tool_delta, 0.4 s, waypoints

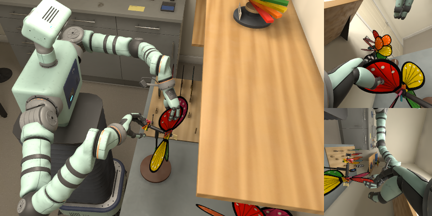R -39 714 527, 71 67 19, -4 -23 97, 26, tips 13 20 104, 20 59 106, 5 58 105. L 62 788 642, 1 99 -14, -57 12 81, 0, tips 13 -35 103, 20 -43 106, 5 -45 105. Base. Camera 1994, 3 75 66, 100 -3 0

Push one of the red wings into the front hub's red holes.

R500501499500500500501t500500500i500500500m500500500 L456528510529548495500t510454457i490530480m497526479 B500500500
